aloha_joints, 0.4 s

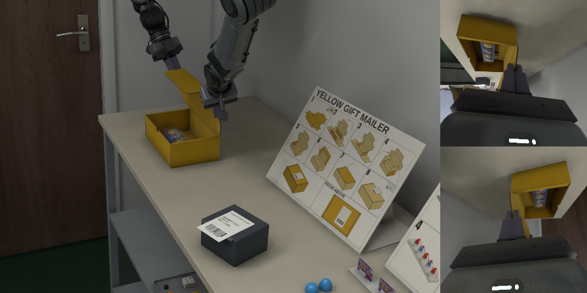R joints 40 62 -109 114 0 -15 21, 263 -162 185, 24 57 -79, -97 15 -19, 2. L joints 17 63 -80 114 -11 -16 15, 261 157 184, 23 -57 -79, 97 15 17, 6. Torso joints 745. Base. Camera -409 -1643 863, 38 82 -44, 91 -40 4
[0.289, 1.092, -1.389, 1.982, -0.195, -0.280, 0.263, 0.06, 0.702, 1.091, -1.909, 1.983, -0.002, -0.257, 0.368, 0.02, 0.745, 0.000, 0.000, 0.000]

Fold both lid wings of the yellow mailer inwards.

[0.147, 1.076, -1.423, 2.013, 0.134, -0.368, 0.317, 0.00, 0.530, 1.074, -1.896, 2.013, 0.292, -0.381, 0.433, 0.00, 0.745, 0.000, 0.000, 0.000]
